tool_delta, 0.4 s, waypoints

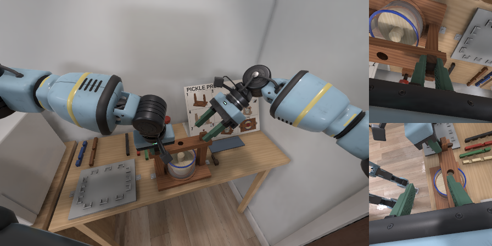R 59 320 348, -69 69 -20, -27 0 96, 59. L -96 402 336, -9 95 29, -96 0 -27, 17. Base. Camera 592, 0 64 77, 100 0 0

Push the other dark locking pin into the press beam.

R499499499499500501500 L500500498500500500513 B500500500
